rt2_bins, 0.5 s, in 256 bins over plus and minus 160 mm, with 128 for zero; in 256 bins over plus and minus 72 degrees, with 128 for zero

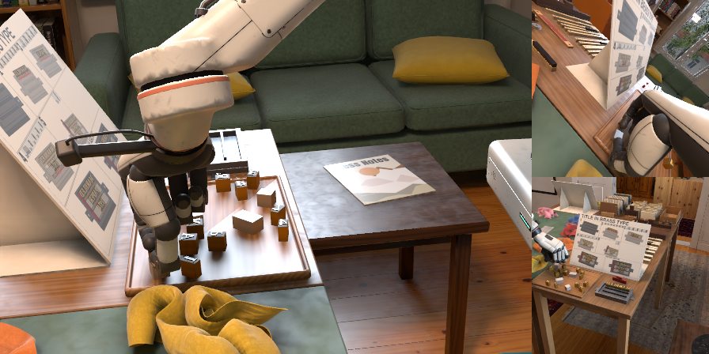R 670 222 29, 0 -1 -100, 37 -93 0, 10, tips 25 44 155, 25 89 157, 9 62 105, -14 57 94, -30 55 85. Camera 503 997 474, 4 -91 -40, -100 -2 -5

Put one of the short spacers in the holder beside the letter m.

0 130 129 122 129 128 129 250 127 133 128 128 124 128 128 128 128 128 128 128 128 128 128
